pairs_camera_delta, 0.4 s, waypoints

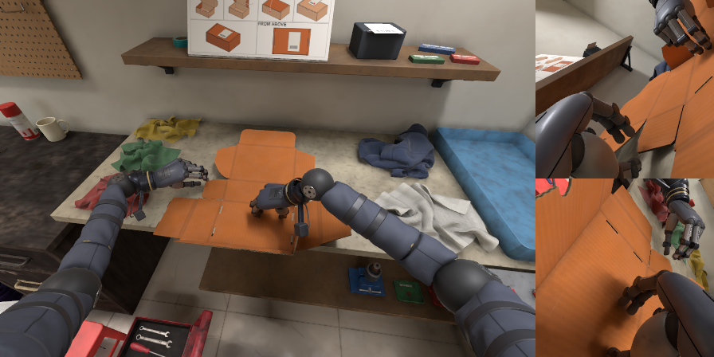R 7 107 689, 1 51 86, -98 -17 12, 49, tips 13 15 124, 24 80 125, 6 77 124, -10 40 62, -21 40 56. L -220 5 764, 59 13 80, -72 52 46, 24, tips 15 -27 124, 23 -67 125, 6 -66 125, -10 -40 66, -21 -39 59. Base. Head 8 44. Camera 1393, 0 -72 -69

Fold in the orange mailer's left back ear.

R: position x=+2 y=+7 z=+7 rotation rx=-0.4 ry=+0.0 rz=+0.1 grip=+3 thumb thumb_x=+2 thumb_y=+0 thumb_z=+1 index index_x=+0 index_y=+1 index_z=+0 middle middle_x=+0 middle_y=+4 middle_z=+1 ring ring_x=+0 ring_y=+1 ring_z=-3 little little_x=+0 little_y=+1 little_z=-3 | L: position x=+35 y=+3 z=+3 rotation rx=-1.9 ry=-2.3 rz=-1.1 grip=+1 thumb thumb_x=+0 thumb_y=+0 thumb_z=+0 index index_x=+0 index_y=+0 index_z=+0 middle middle_x=+0 middle_y=+0 middle_z=+0 ring ring_x=+0 ring_y=+0 ring_z=+0 little little_x=+1 little_y=+0 little_z=+0 | base forward=+0 left=+0 turn_left=+0.0
